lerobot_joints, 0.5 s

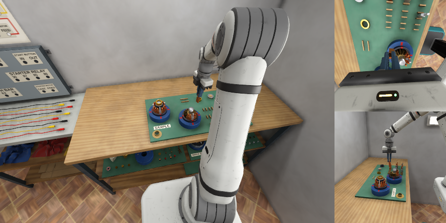R joints 16 22 103 0 55 63, 548 -140 172, -1 0 -100, -98 -18 0, 6. Torso joints 451. Base. Camera 1 136 680, 66 -11 -74, -17 -99 0
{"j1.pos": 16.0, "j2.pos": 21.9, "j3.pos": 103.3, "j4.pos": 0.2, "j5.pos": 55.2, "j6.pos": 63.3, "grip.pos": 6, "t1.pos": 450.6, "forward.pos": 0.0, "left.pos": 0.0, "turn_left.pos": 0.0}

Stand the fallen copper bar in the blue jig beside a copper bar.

{"j1.pos": 12.6, "j2.pos": 15.8, "j3.pos": 108.5, "j4.pos": 0.5, "j5.pos": 56.0, "j6.pos": 22.6, "grip.pos": 0, "t1.pos": 450.6, "forward.pos": 0.1, "left.pos": 0.0, "turn_left.pos": 0.0}
